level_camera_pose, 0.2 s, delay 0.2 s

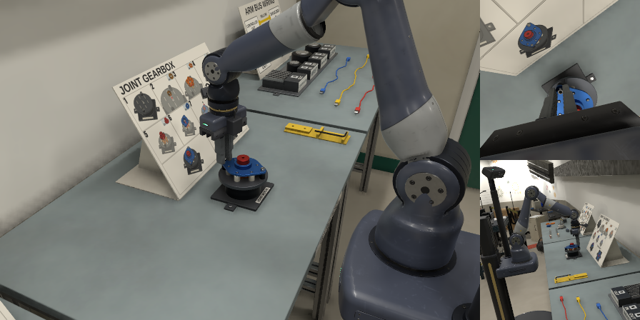R -37 493 851, 0 100 1, 67 0 75, 14. Base. Camera 584, 0 51 86, 100 0 0
R491623463500600501567500575014 B500500500

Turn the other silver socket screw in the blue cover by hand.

R491623463500600500482500598014
